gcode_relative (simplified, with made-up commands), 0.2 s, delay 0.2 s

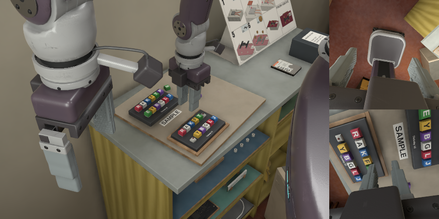R 375 -349 73, 0 1 -100, 89 -46 0, 27. L 405 86 329, 0 0 -100, 0 -100 0, 94. Camera 203 377 686, 24 -72 -65, -96 -30 -2

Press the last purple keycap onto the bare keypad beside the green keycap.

T1 G91 G1 X0.0 Y-32.3 Z-5.5 A0.0 B-0.3 C-1.8 S26.8
